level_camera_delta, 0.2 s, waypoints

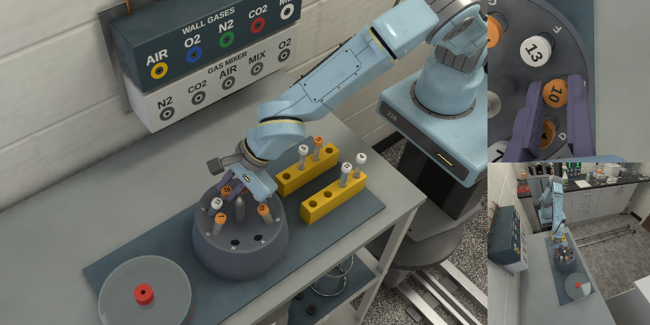R -45 834 587, -56 82 -14, -66 -34 67, 19. Base. Camera 966, -1 79 61, 100 1 0

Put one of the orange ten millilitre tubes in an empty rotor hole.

R499501501499500500510 B500500500
